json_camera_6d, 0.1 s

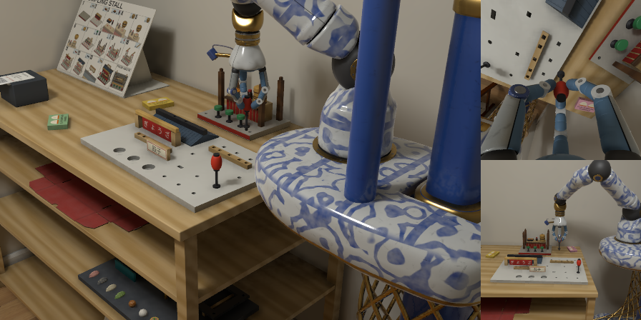R 16 -144 1478, -1 91 42, 74 -28 61, 20, tips 0 -17 146, 16 9 147, -16 9 147. Base. Camera 647, 1 -90 -43
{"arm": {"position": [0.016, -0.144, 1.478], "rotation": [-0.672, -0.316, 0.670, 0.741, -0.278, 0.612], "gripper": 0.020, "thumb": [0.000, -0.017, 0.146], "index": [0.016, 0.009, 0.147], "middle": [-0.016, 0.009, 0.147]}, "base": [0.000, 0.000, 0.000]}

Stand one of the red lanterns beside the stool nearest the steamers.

{"arm": {"position": [0.021, -0.154, 1.529], "rotation": [-0.673, -0.323, 0.666, 0.740, -0.285, 0.609], "gripper": 0.005, "thumb": [0.000, -0.011, 0.144], "index": [0.009, 0.006, 0.143], "middle": [-0.007, 0.004, 0.142]}, "base": [0.000, 0.000, 0.000]}
